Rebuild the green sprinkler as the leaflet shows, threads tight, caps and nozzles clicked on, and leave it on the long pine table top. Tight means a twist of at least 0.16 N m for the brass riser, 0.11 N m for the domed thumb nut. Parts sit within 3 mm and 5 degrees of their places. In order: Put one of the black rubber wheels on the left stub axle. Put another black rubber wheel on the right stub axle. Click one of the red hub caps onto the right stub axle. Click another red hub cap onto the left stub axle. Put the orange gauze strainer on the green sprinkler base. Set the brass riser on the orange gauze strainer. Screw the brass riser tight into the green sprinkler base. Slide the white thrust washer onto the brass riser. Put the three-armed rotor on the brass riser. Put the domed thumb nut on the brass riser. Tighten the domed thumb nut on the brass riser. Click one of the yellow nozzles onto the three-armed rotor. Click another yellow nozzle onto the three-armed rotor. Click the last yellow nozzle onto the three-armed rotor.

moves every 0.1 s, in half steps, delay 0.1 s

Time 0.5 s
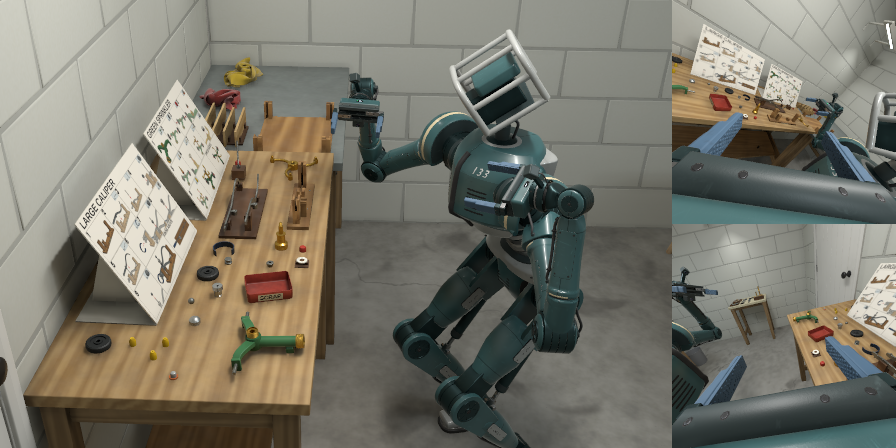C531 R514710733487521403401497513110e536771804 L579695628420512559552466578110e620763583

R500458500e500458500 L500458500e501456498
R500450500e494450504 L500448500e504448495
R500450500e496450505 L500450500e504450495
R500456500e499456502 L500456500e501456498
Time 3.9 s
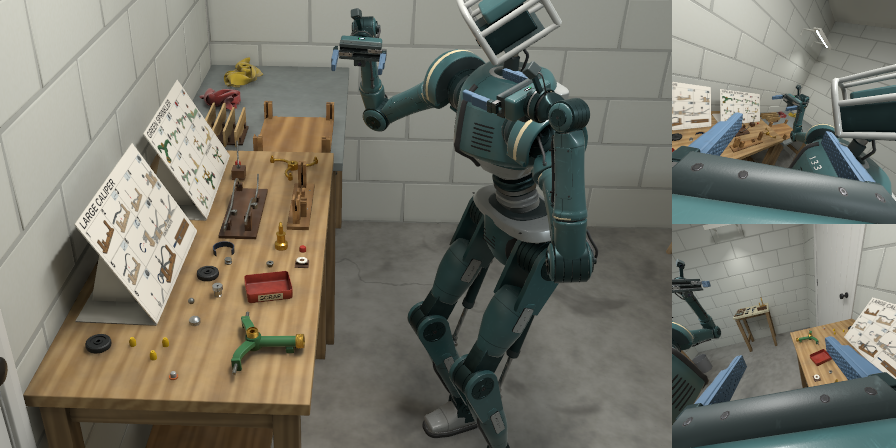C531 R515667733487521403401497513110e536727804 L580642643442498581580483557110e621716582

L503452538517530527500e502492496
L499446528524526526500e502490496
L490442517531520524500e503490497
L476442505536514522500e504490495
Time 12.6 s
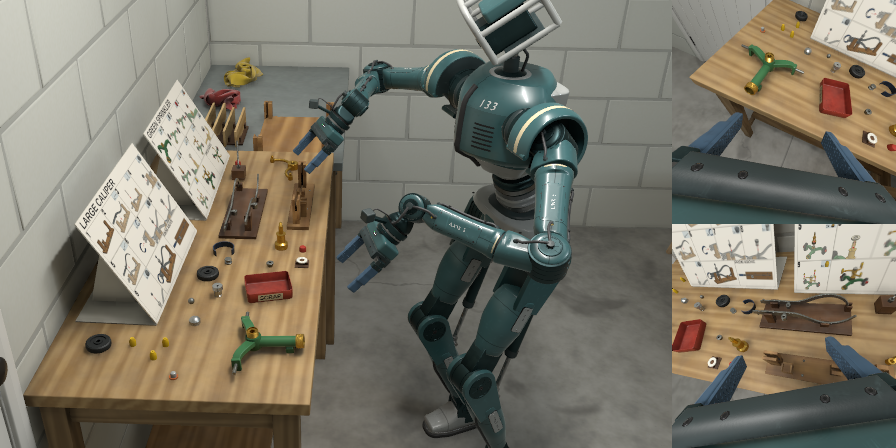C531 R477734734432570480472500596110e534703817 L507746611431571486480500598110e610715583

hold
B502502498
B506506495
B511510491
B516515488
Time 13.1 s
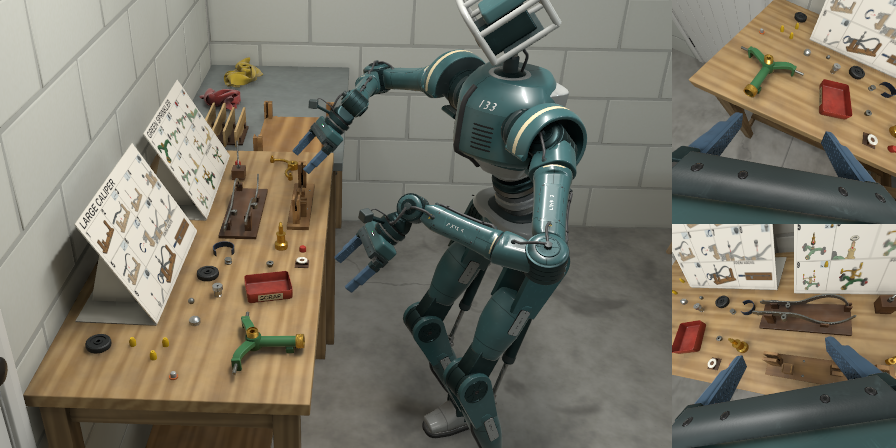C531 R476733734432570481473500596110e535703816 L505746611431571486481500598110e608715581

B519518485
B523522482
B527525479
B530528477
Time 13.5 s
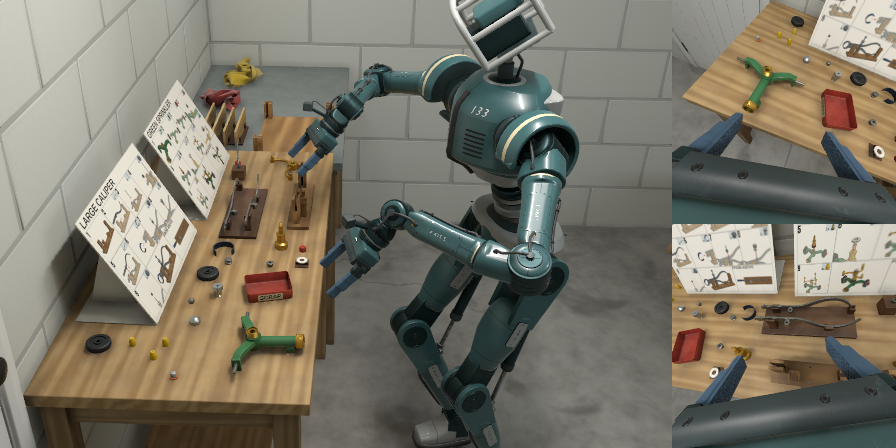C531 R472733729431570484478500598110e535703809 L494746605430571490486500599110e597715571

B532530475
B535532472
B537533471
R498500499 B539535470
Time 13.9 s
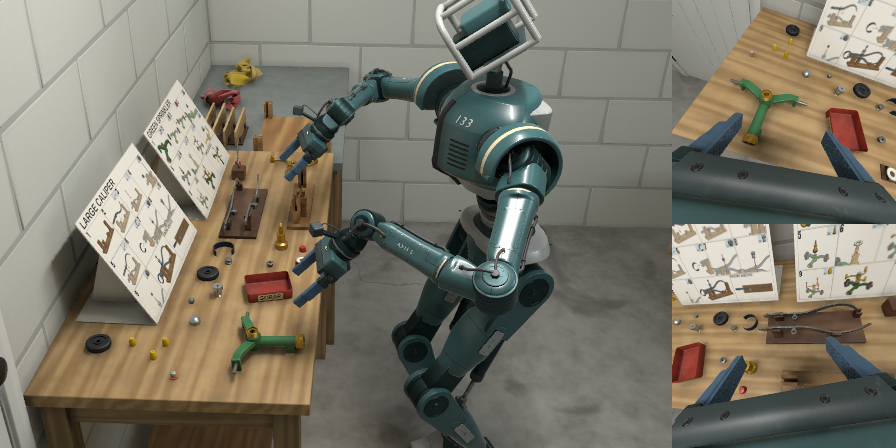C531 R465733723430570490486500599110e534703798 L477746597429571496494500600110e578715556

B539535470
B540536469
B539536469
B538535470
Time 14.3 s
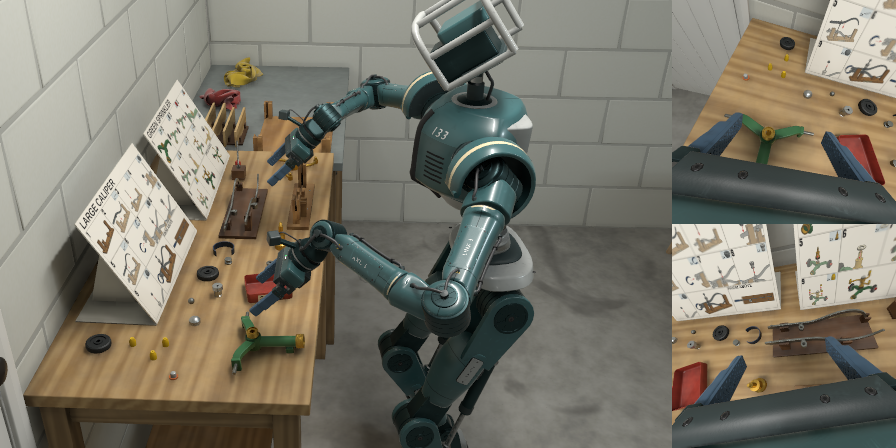C531 R456733716429570497495500600110e531703784 L455746589429571502504500600110e552715539

B537534471
B536533472
B533530474
B530528476
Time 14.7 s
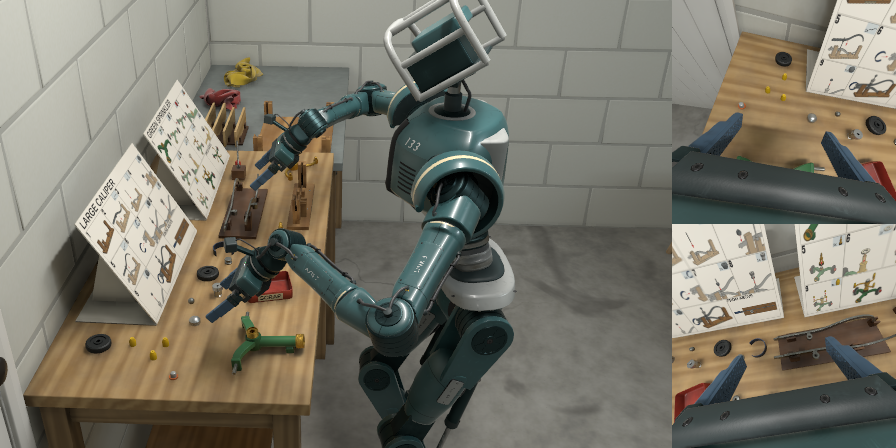C531 R446733710429571503504500600110e528703772 L435746584430571509513500599110e526715525

B527525478
B524522481
B520519485
B516515487
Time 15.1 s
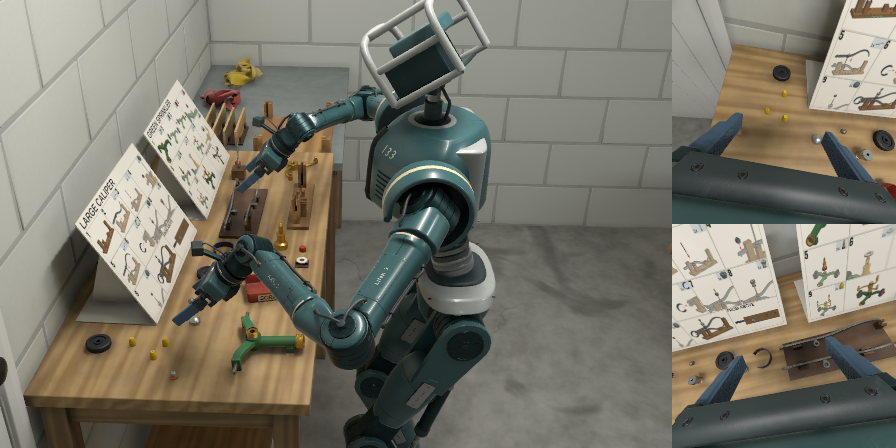C531 R440733707430571508511500599110e525703762 L420746582431571513519500598110e507715517

B512511490
B507507494
hold
hold
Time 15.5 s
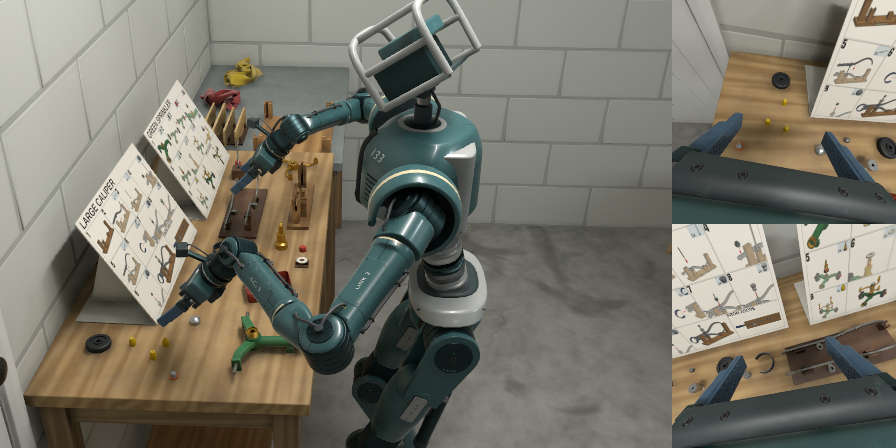C531 R437734706430571509513500599110e523703758 L414746581431571515522500598110e497715513

hold
hold
hold
hold
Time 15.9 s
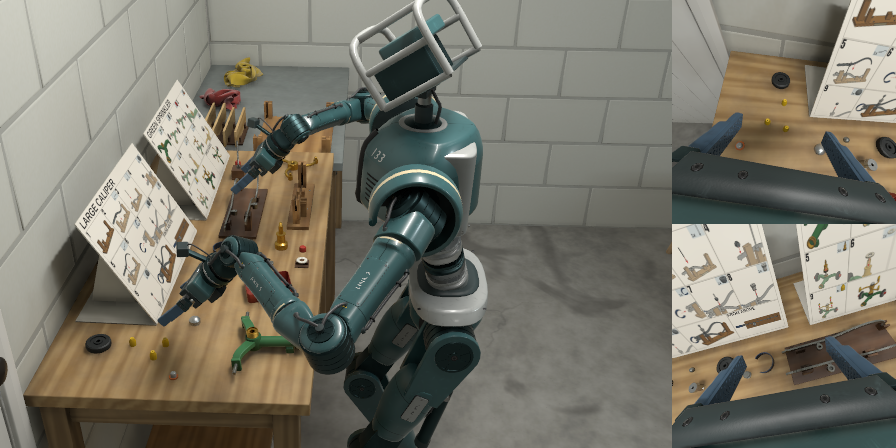C531 R437733706430571509513500599110e523703758 L415746582431571515521500598110e497715514

hold
L487504501
L470510504501500503495
L448518508
L428524510500500504493
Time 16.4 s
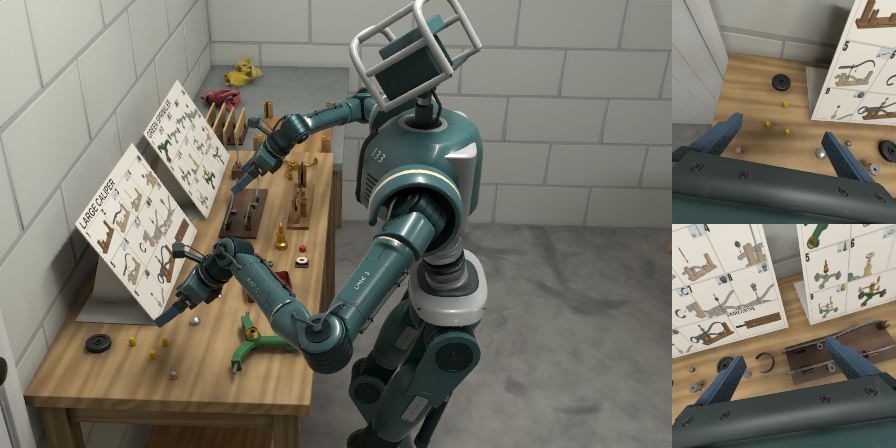C531 R437733706430571509513500599110e523703758 L412747582430570515521500598107e496716515

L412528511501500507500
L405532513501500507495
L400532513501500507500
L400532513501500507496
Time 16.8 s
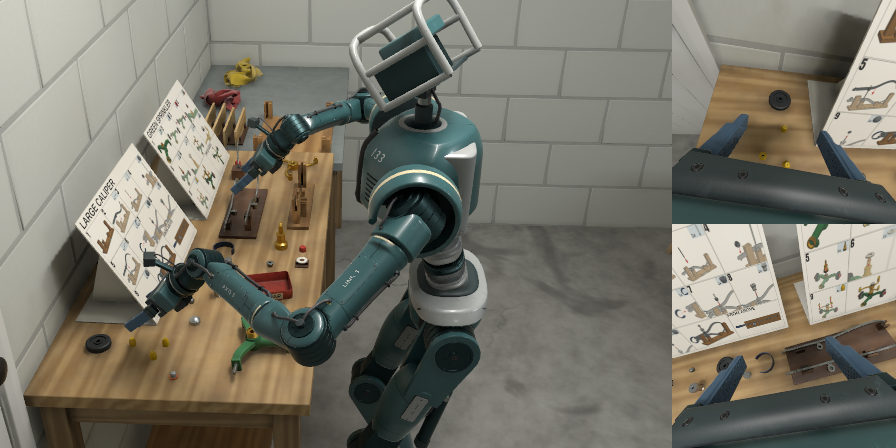C531 R437733706430571510513500599110e523703758 L393754584428568516521500598095e488719525

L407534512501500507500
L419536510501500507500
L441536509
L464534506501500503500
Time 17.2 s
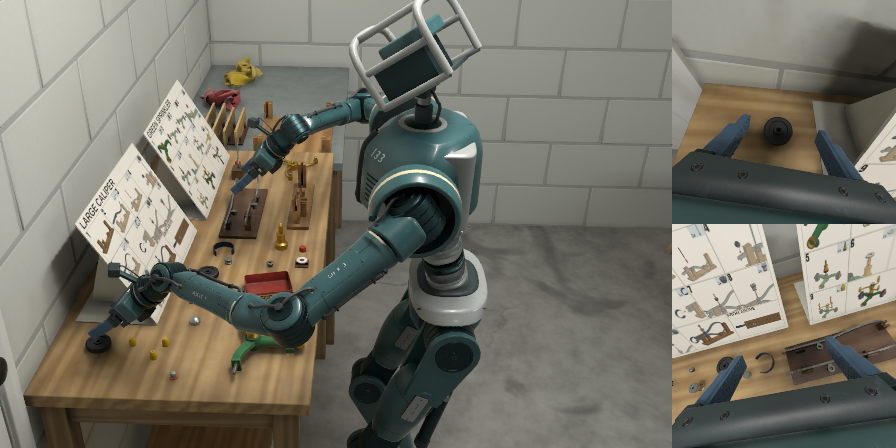C531 R437733706430571509513500599110e523703758 L373761586425564516521500598091e478720539

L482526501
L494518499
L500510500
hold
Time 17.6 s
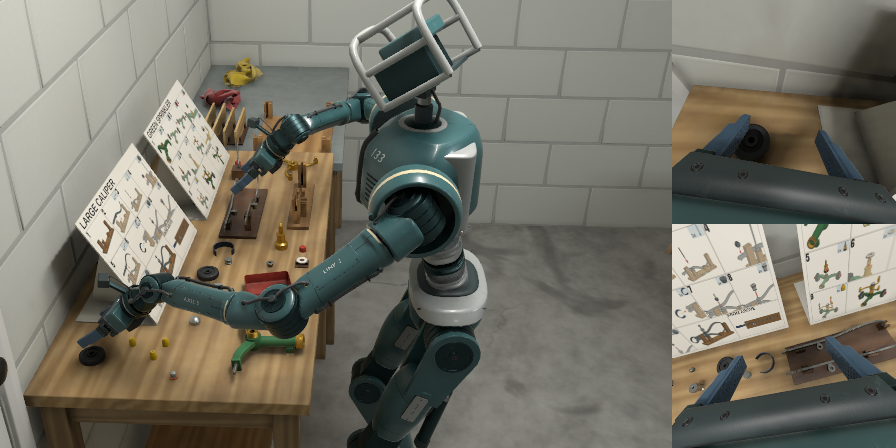C531 R437733706430571509513500599110e523703758 L368767587424563517521500598091e476721545

L500500500
hold
L499500497
L499494488500496500500
L499488473500492500500
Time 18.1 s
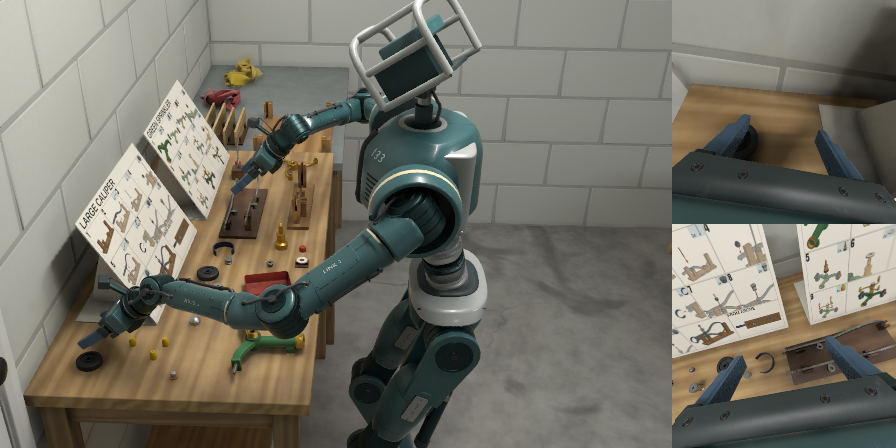C531 R437733706430571509513500599110e523703758 L368768587424563516521500598091e476722545

L499484454500486500500
L498486440500480500500
L498494445500482500500
L499506458500486500500
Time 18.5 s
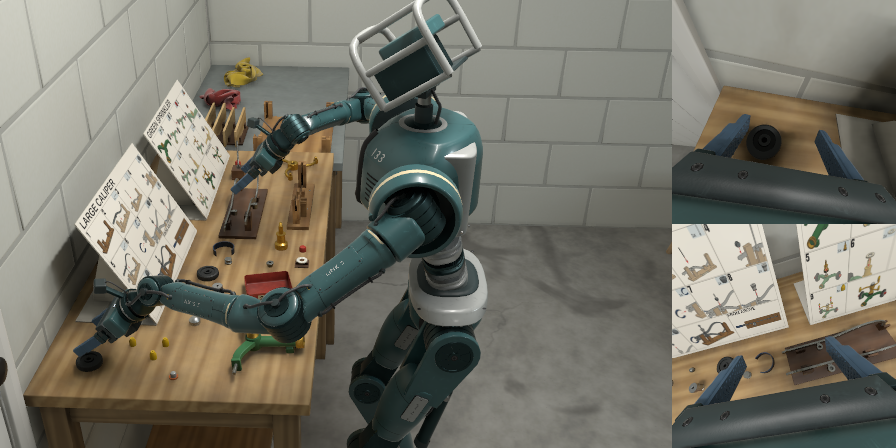C531 R437733706430571509513500599110e523703758 L367765576423563507509500600091e477721542

L500514476
L500518491
L500512500
hold
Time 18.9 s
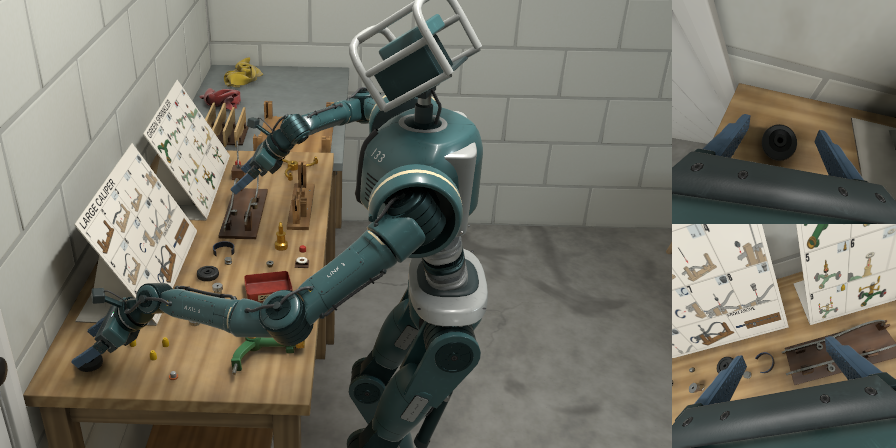C531 R437733706430571509513500599110e523703758 L367767571422563504505500600091e478722540

hold
hold
L501512498500498500495
L501524498500498500483
L500534500
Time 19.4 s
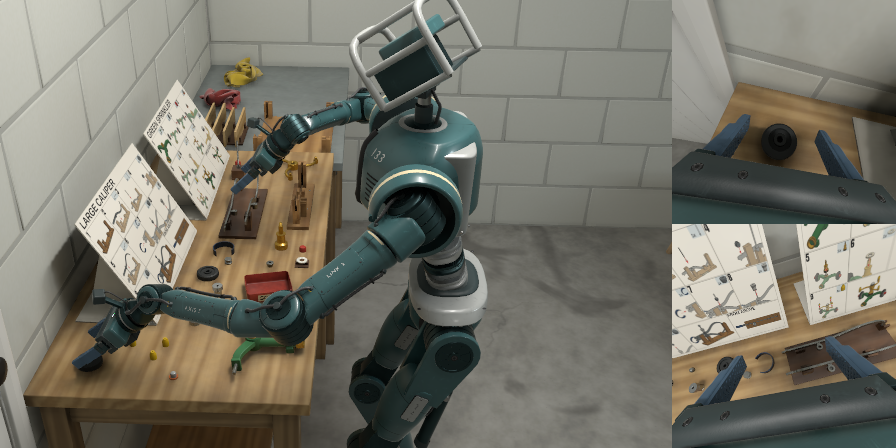C531 R437733706430570509513500599110e523703758 L367769571422563503504500600088e478722541

L498534499
L500524500
L500512500
hold
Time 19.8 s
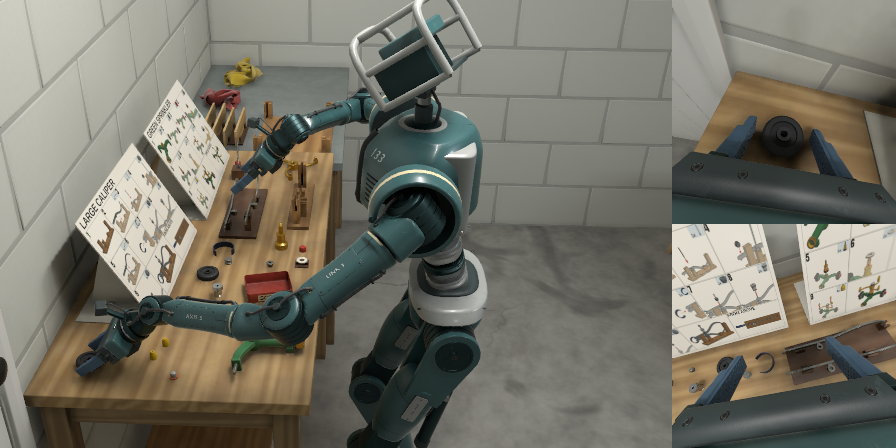C531 R437733706430571509513500599110e523703758 L367775571422563503504500600074e478724544

hold
L500500500500500500472
hold
hold
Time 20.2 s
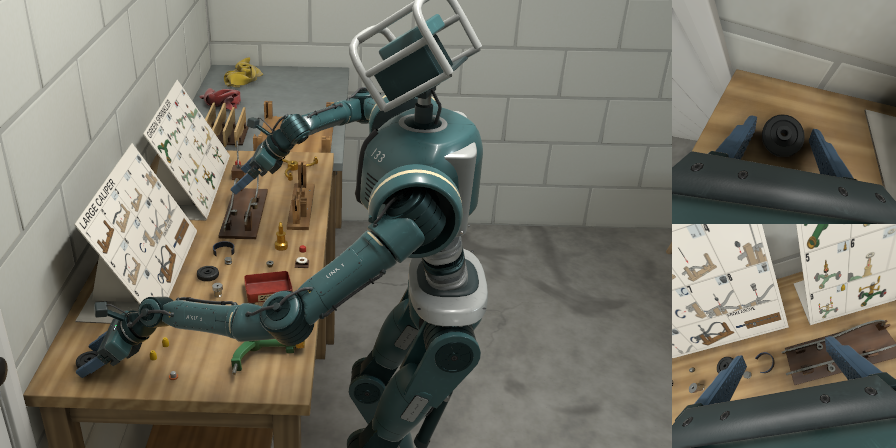C531 R437733706430571509513500599110e523703758 L367776571422563503504500600072e478724544

hold
hold
hold
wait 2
R503502484500498500500 L500496500
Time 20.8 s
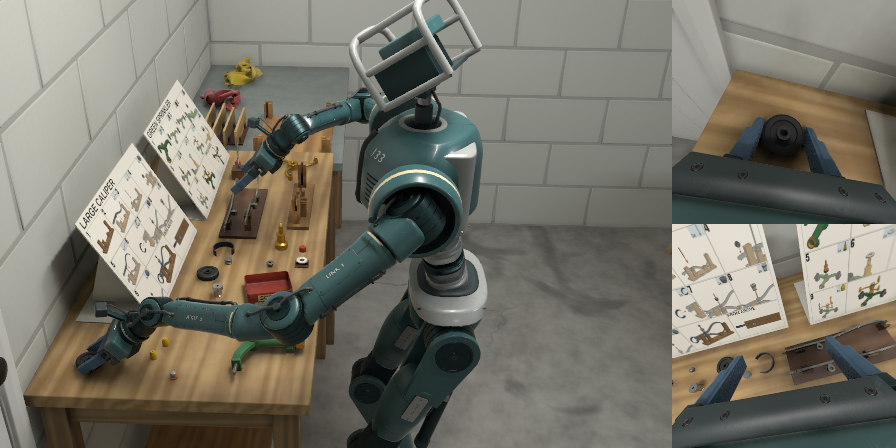C531 R437733706430571509513500599110e523703758 L367776571422563503504500600055e478724544

R506504461500496500493 L500488500
R508508432501494498500 L503472499
R513512405499490497487 L508460497503498497500
R515514386499488497500 L526458492512490488500
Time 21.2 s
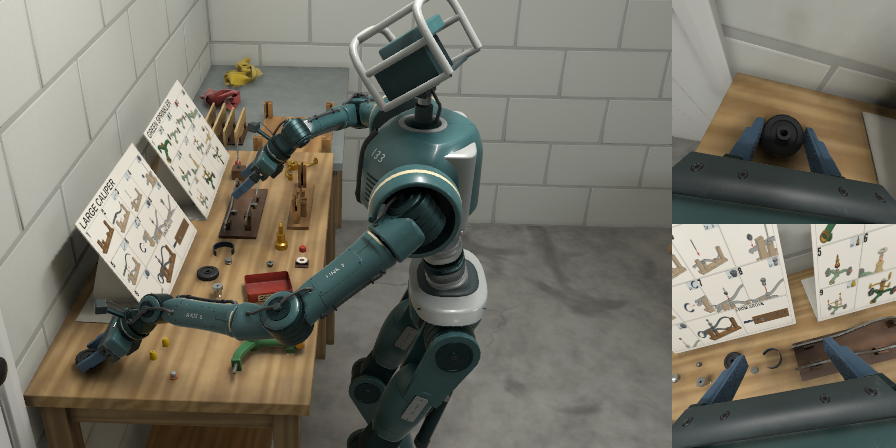C531 R438735697430571507510500599103e518707755 L368773571422563503504500600055e479723542

R518514375499486497493 L545460483518480479500
R518514370501486498500 L568472475527470468500
R517516372501486498494 L587486471535462461500e528498456
R519516373499486497500 L598494467539458456500e535502456
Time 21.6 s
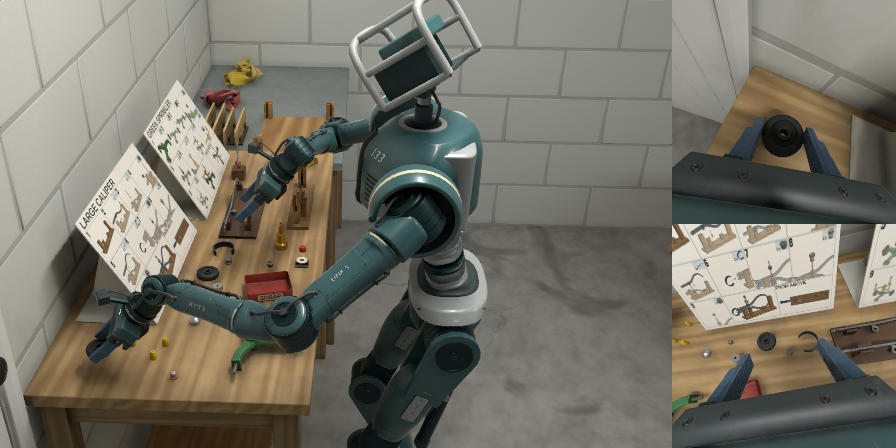C531 R442738670431572500500500600090e500719739 L377764568432574502488486598055e482721534

R519516373499488497494 L604496467543458453500
R518516370498488499500 L605494470543456453500
R518516370498486499493 L604494472543456453500
R519516373499486497500 L602494471543458453500
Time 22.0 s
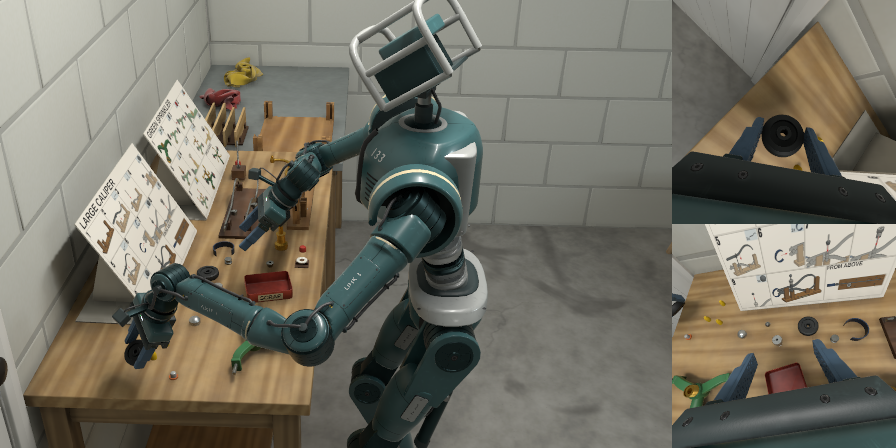C531 R446742641433573493491501600078e487727715 L400763561458590510450468581055e490721523

R520516371499486497494 L604492472543456451500
R521516369497486497500e487510391 L603490474543456451500
R519516373497486497494e496506395 L603488475541458452500
R517518376499486497500e502500400 L603486475543456451500
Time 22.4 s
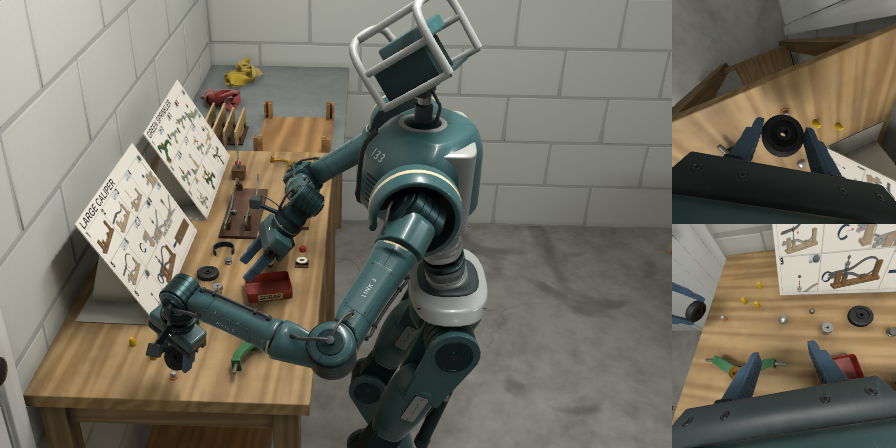C531 R449745613435575486481501598064e481729691 L422760555484594531418470548055e501720513

R517520387498486499500e508496412 L596486475542458455500
R515526412498490499500e511500435 L581488479535464461500
R508530442498492499500 L564488484527472468500
R504528471 L539492491518482479500
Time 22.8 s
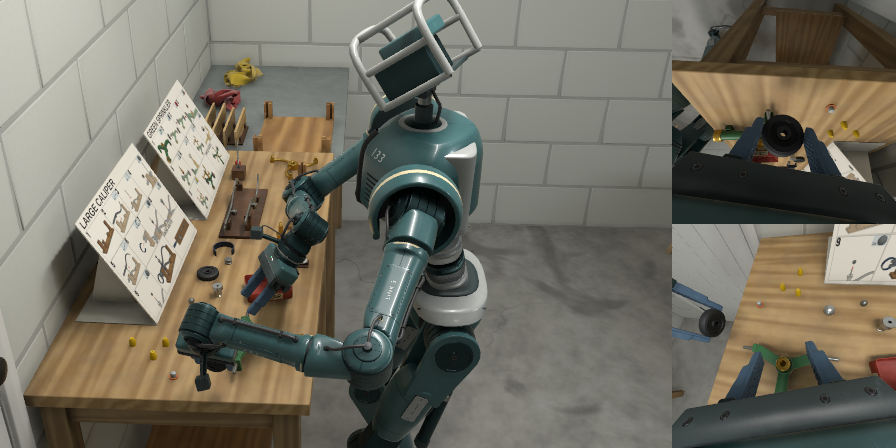C531 R453750588438576480472502596058e482729671 L443757550500583555401491514055e516715504

R501524492498498499497 L519496495511490490500
R500514500 L507500499
L503502499501500498500
hold
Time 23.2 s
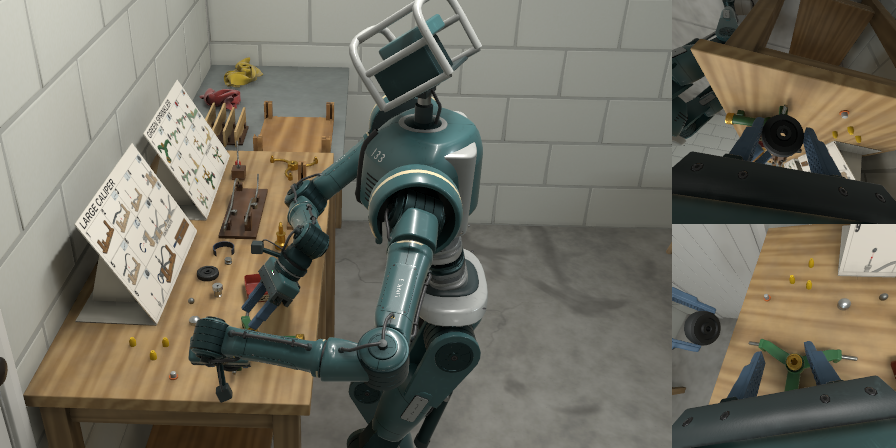C531 R454755584438576478470503595055e483730669 L448756549502578563400500504055e521713501

L500500500
hold
hold
R498512504 L500508504
R499526508500502500489 L500518509
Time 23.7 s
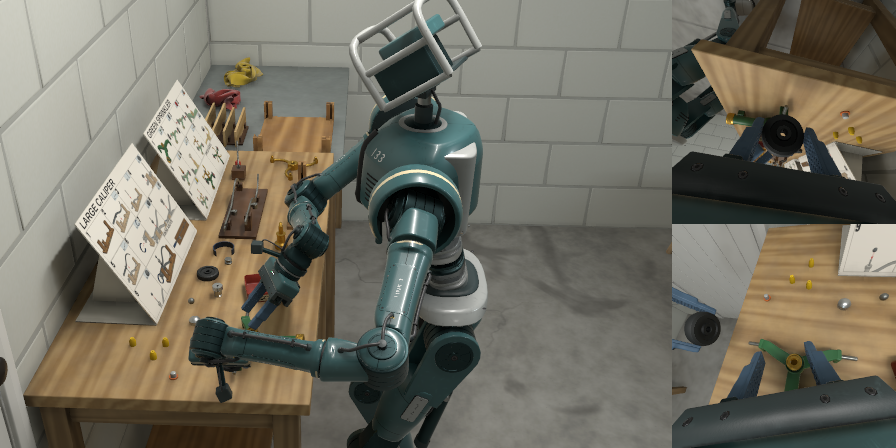C531 R453755584438576478470503595055e483730669 L448756549503578563400500504055e521713501

R498540510 L501530513
R499546508500502500490 L502540516500502500500
R500536504 L501542518
R500524500 L501538518
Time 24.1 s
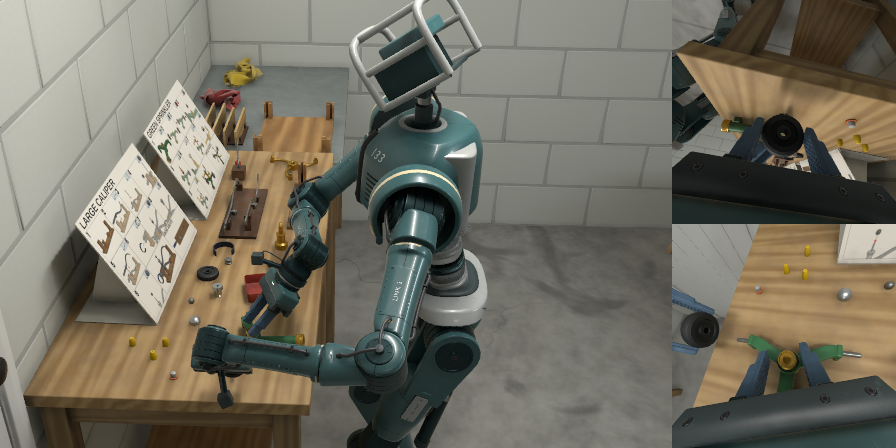C531 R453764586438576479471503596042e485733672 L449764552504578563400500505055e520716503

L501530513
R500502500 L500520509
L500512504
L501506503502500501500
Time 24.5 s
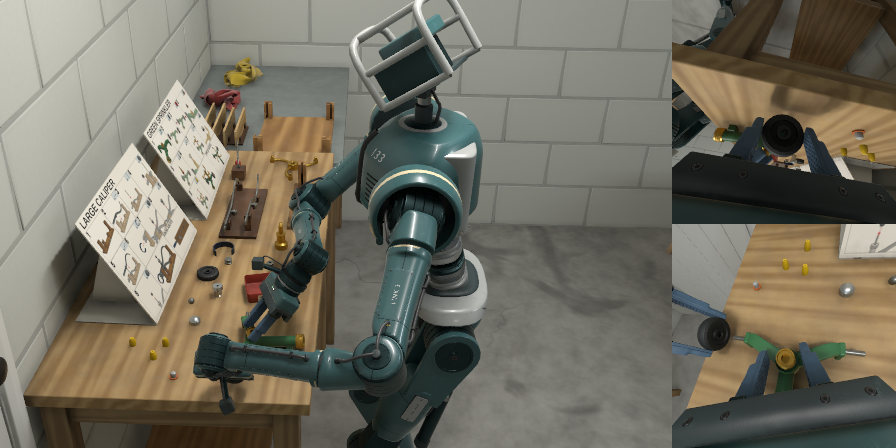C531 R453766586438576479471503596042e486734672 L449770555504578563400500505055e520720505

hold
L499500502500500500500
hold
R500500500500500500470
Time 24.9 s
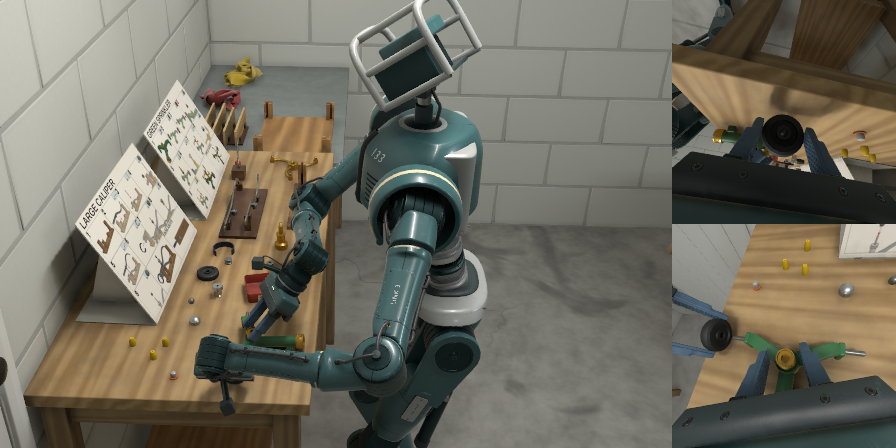C531 R453766586438576479471503596042e486734672 L449770555503577563400500505055e520720505

hold
hold
hold
hold
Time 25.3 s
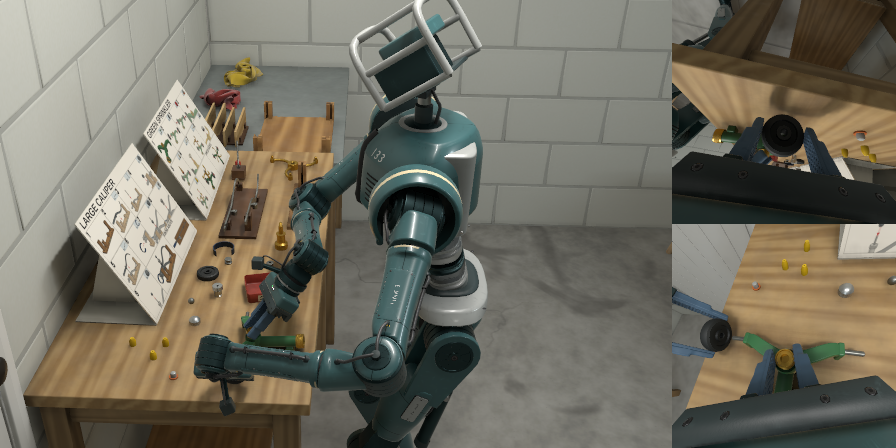C531 R453766586438576479471503596025e486734672 L449770555503577563400500505055e520721505

hold
R503498499501500503500
R505492498500500509500
R510484498501500518500
R516476498500498524500
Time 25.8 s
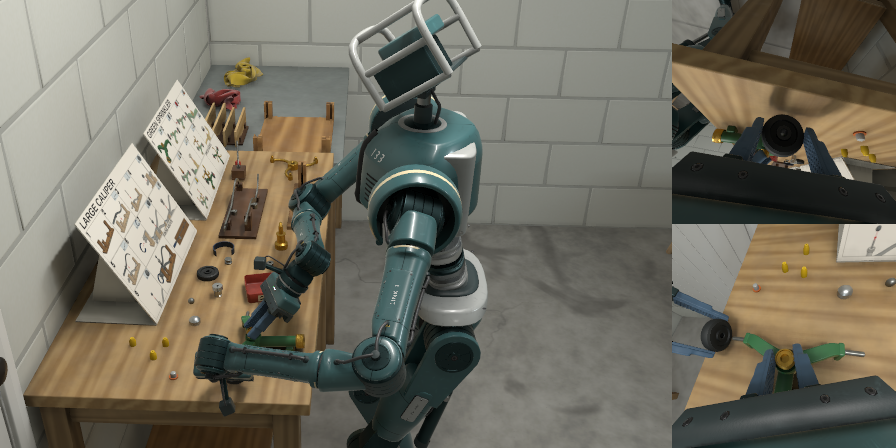C531 R453766586435573480472501596025e486734672 L448770555504577563400500505055e520721505

R516476498500498524500
R510480498501500518500
R505486498500500511500
R503490499
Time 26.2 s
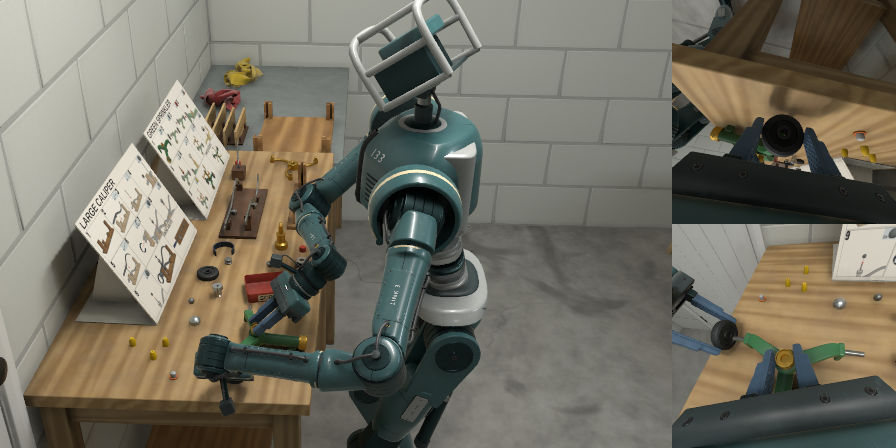C531 R456763586425563480471496596025e486734671 L449770555504577563400500505055e520721505

hold
hold
L506498501
L510498502
L507500505
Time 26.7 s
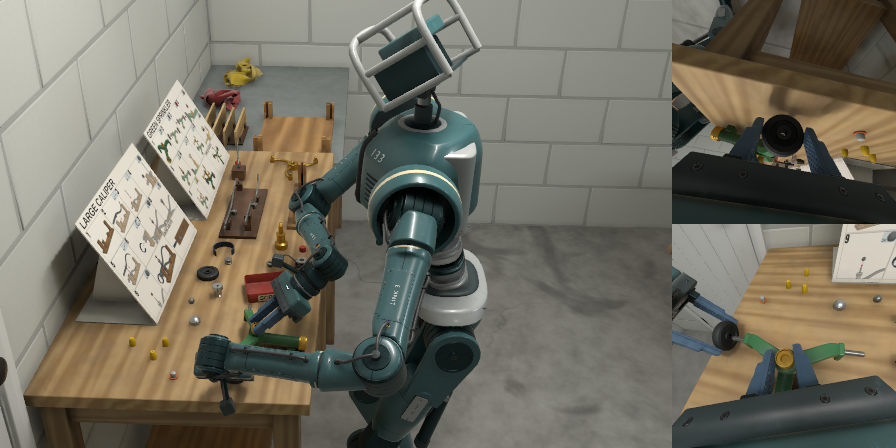C531 R456762586424562480471496596025e486733671 L449770555504577563400500505055e520720505

L503500508
L502500510
L501500512
L502500514
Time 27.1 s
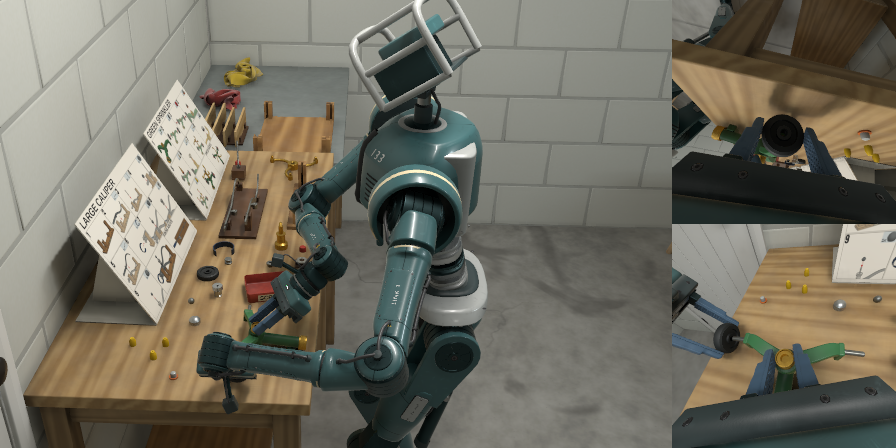C531 R456762586424562480471496596025e486733671 L450770556503577563400500505055e521720505

L502498514
hold
hold
R502494496499498502500
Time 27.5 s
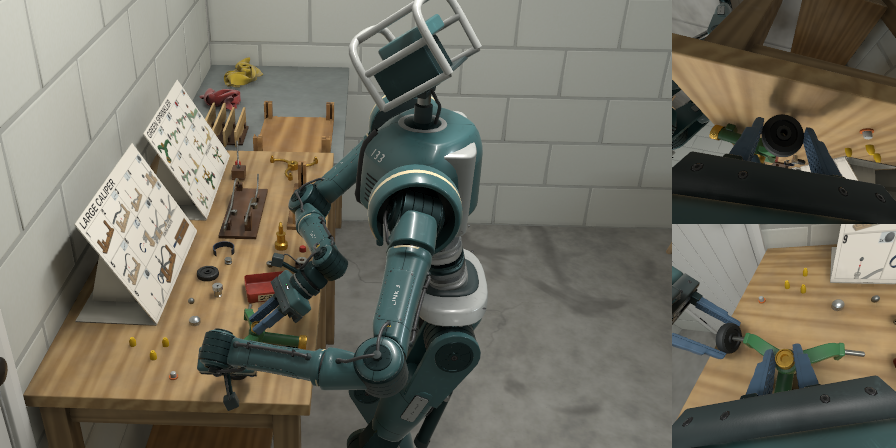C531 R456762587424562481472496596025e486733671 L450770558503578563400500505055e521721505

hold
L504500506
L503500499
L501500492
L501498492
hold
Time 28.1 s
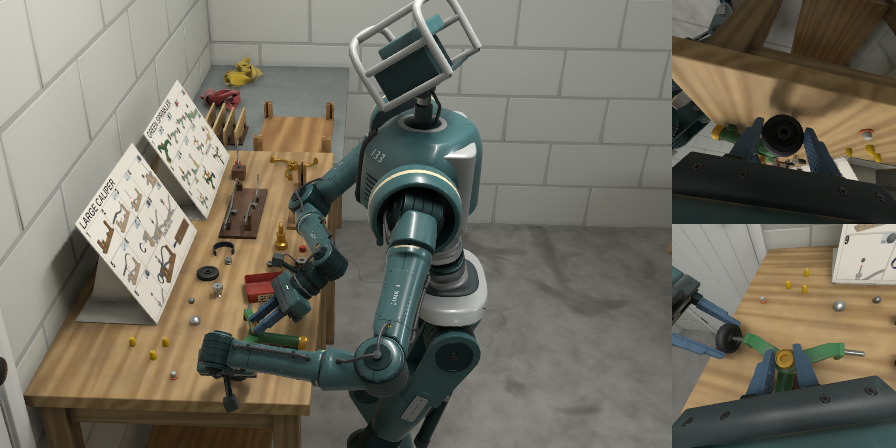C531 R456762586424562480471496596025e486733671 L450770557504577563400500505055e521720505

L503498503
L502498510
L501498513
L502498516
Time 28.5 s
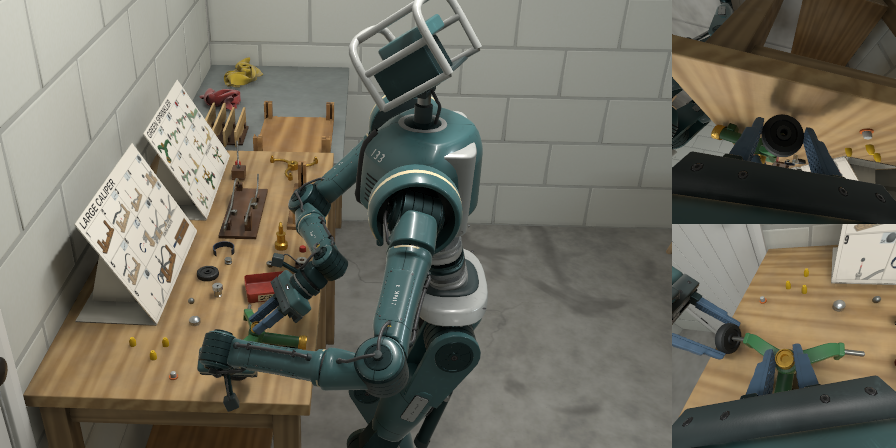C531 R456762586424562480472496596025e486733671 L450770557503578563400500505055e521720505

L504498515
hold
hold
L503500499e499494497
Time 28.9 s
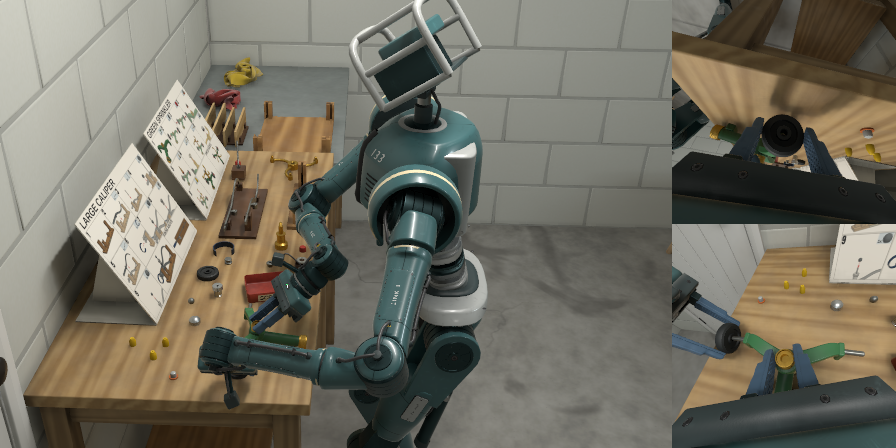C531 R456762587424562481472495596025e486733671 L450770558503578562400500505055e521720505

L502498490
L501496492
L500496496
L499496502
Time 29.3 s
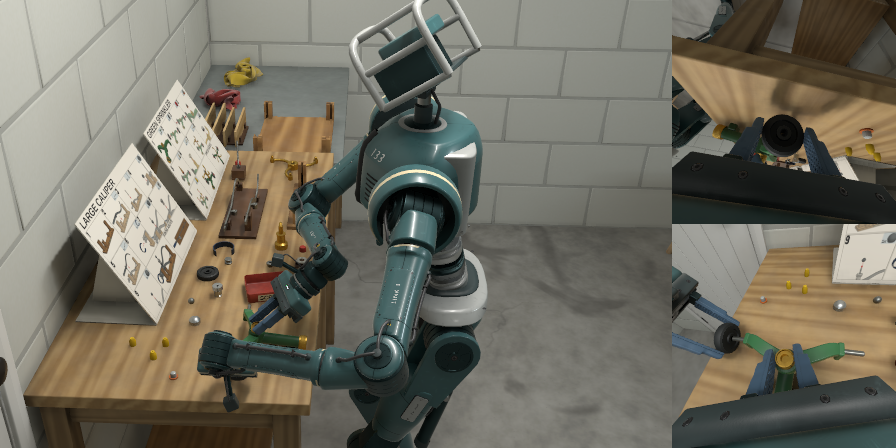C531 R456762586424562480471496596025e486733671 L450770557504577563400500506055e521719504

L500498509
L501498513
L502498516
L504498515
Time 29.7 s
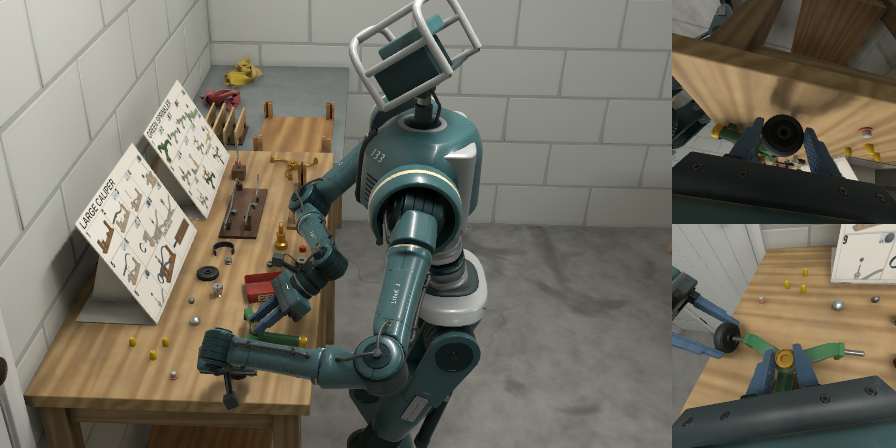C531 R456762587424562481472495596025e486733671 L450769558503578562400500505055e521719504

hold
L503498512
hold
L504498511
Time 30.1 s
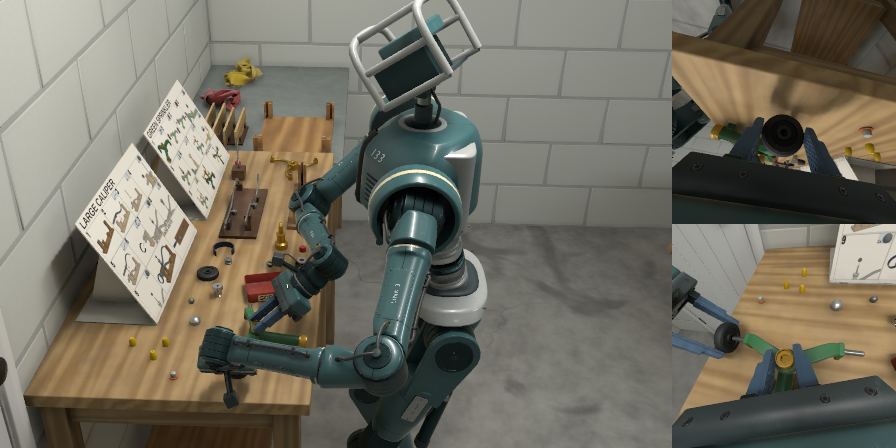C531 R456762587424562481472495596025e486733671 L450769558503579562400500505055e520719504

L504498500
L502498490
L500502491
L500504496
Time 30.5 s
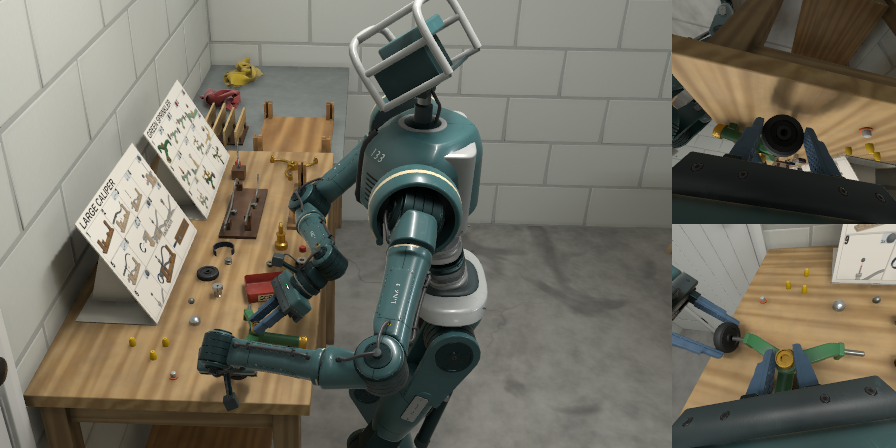C531 R456762586424562480471496596025e486733671 L450769557503577563400500505055e521719504

L500504504
L500500509
L501498512
L501498512
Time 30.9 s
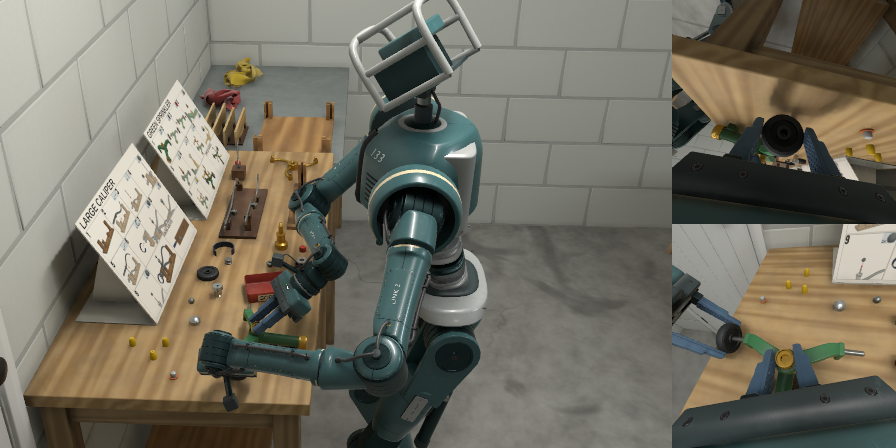C531 R456762586424562480471496596025e486733671 L450770558504577563400500505055e520720505

L500500509
hold
hold
hold
L501498512
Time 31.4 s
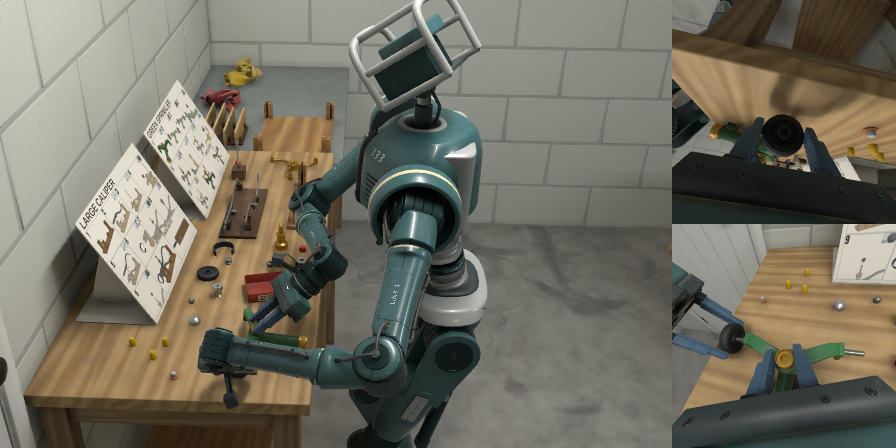C531 R456762586424562480471496596025e486733671 L450770559504577563400500506055e520720505

L503498523
L504500526
L502500521
R498500499497500497500 L501502512
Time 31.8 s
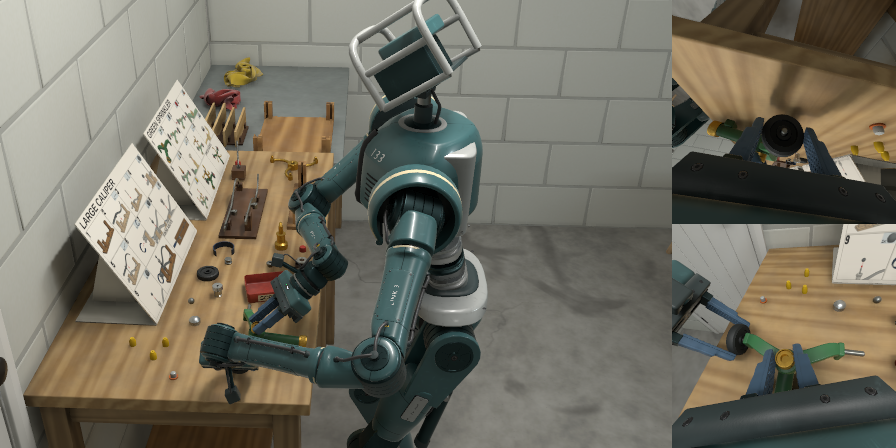C531 R456762586424562480471496596025e486733671 L450770563503577563400500505055e520721506

R496504500495500491500 L499506506497500501500
R493508501493500486500 L498508504496502500500
R490512502493500486500 L497510503496502500500
R492510503494500489500 L498508504496502500500
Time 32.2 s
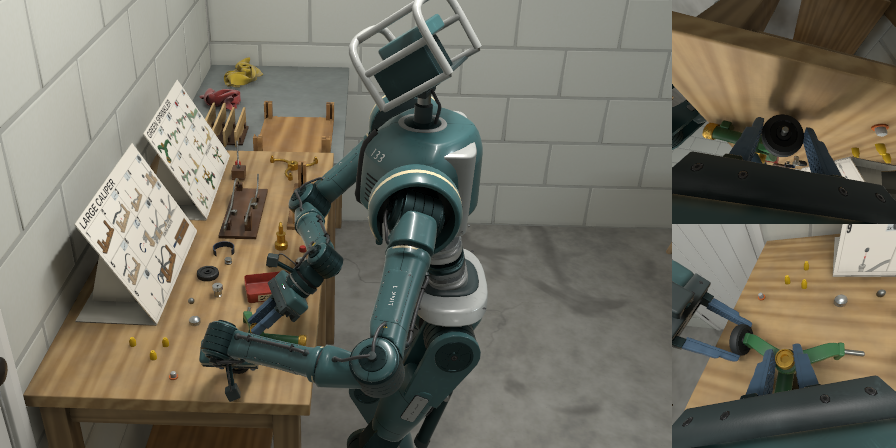C531 R455764587429567478471500596025e486734673 L450771564503579561400500505055e519722506

R495506502497500492500 L499504502
L501502503
R497500501500500500500
hold
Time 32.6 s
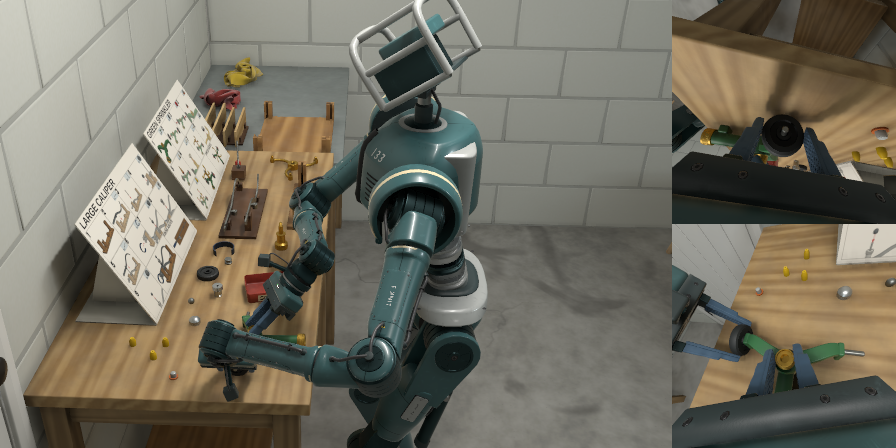C531 R454765587434571476471505596025e486734674 L449773564504580559400500506055e518723507

R498500499500500500500 L501502503500500500500
hold
R498500499500500500525 L501502503500500500523
hold
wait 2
